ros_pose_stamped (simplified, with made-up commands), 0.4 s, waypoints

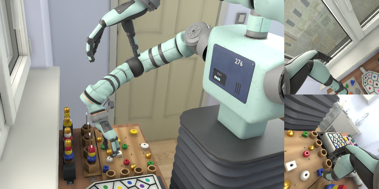R 423 -132 94, 0 0 -100, -28 96 0, 36, tips 13 15 104, 20 63 105, 6 63 105. L 482 83 530, 0 0 -100, -100 0 0, 81, tips 13 10 103, 18 -89 104, 3 -90 105. Base. Camera 637 590 705, -36 -82 -45, -93 37 8
right_pose: {position: {x: 0.4234, y: -0.1322, z: 0.0936}, orientation: {x: -0.142, y: 0.990, z: -0.001, w: 0.001}}
right_gripper: {position: 0.0358}
right_thumb: {thumb_x: 0.0129, thumb_y: 0.0150, thumb_z: 0.1044}
right_index: {index_x: 0.0201, index_y: 0.0635, index_z: 0.1055}
right_middle: {middle_x: 0.0056, middle_y: 0.0633, middle_z: 0.1053}
left_pose: {position: {x: 0.4817, y: 0.0832, z: 0.5300}, orientation: {x: -0.707, y: 0.707, z: 0.000, w: 0.000}}
left_gripper: {position: 0.0806}
left_thumb: {thumb_x: 0.0127, thumb_y: 0.0103, thumb_z: 0.1033}
left_index: {index_x: 0.0178, index_y: -0.0891, index_z: 0.1042}
left_middle: {middle_x: 0.0034, middle_y: -0.0896, middle_z: 0.1052}
base: {forward: 0.0000, left: 0.0000, turn_left: 0.000}

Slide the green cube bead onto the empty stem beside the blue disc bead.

right_pose: {position: {x: 0.3450, y: -0.1127, z: 0.0560}, orientation: {x: -0.265, y: 0.964, z: 0.000, w: 0.000}}
right_gripper: {position: 0.0361}
right_thumb: {thumb_x: 0.0122, thumb_y: 0.0153, thumb_z: 0.1045}
right_index: {index_x: 0.0201, index_y: 0.0636, index_z: 0.1055}
right_middle: {middle_x: 0.0055, middle_y: 0.0633, middle_z: 0.1052}
left_pose: {position: {x: 0.4820, y: 0.0832, z: 0.5299}, orientation: {x: -0.707, y: 0.707, z: 0.000, w: 0.001}}
base: {forward: -0.0001, left: 0.0000, turn_left: 0.000}
